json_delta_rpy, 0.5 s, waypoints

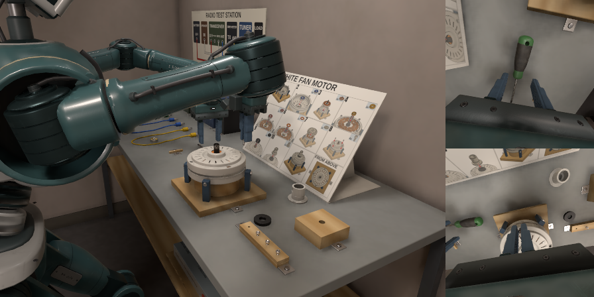R 499 -15 143, 0 0 -100, 1 -100 0, 7. L 499 209 67, -1 1 -100, -100 7 1, 48. Base. Camera 50 -731 436, 44 82 -36, 88 -47 0

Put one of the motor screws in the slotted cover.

{"right": {"position": {"x": -4.2, "y": 1.4, "z": -9.6}, "rotation": {"roll": 0.2, "pitch": -0.3, "yaw": 0.1}, "grip": 0.05}, "left": {"position": {"x": 0.0, "y": -0.3, "z": 0.1}}, "base": {"forward": 0.2, "left": -0.4, "turn_left": 0.0}}
